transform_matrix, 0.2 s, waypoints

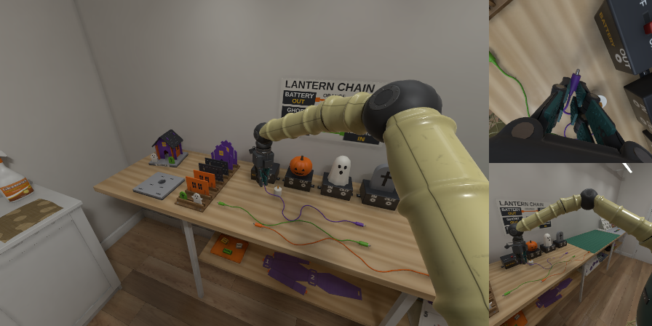R 907 19 90, 1 0 -100, 47 -89 0, 12. Base. Camera 140 10 613, 86 10 -49, 12 -99 0
matrix: 0.885 0.465 0.007 0.907 0.465 -0.885 0.000 0.019 0.007 0.003 -1.000 0.090; gripper: 0.012
base: 0.000 0.000 0.000

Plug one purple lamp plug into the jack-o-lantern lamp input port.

matrix: 0.986 0.169 -0.002 0.898 0.169 -0.986 -0.002 -0.031 -0.002 0.001 -1.000 0.089; gripper: 0.000
